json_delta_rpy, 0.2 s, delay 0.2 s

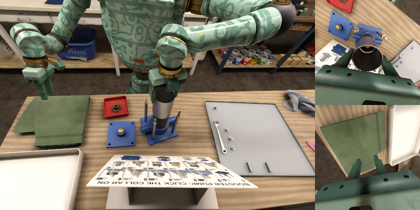R 445 -315 172, 34 -2 -94, 91 25 33, 38. L 426 157 250, 0 0 -100, -50 87 0, 79. Base. Camera 770 148 660, -59 -2 -81, -14 99 8

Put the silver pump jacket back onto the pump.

{"left": {"position": {"x": -1.4, "y": 0.1, "z": -9.1}, "grip": 0.62}}
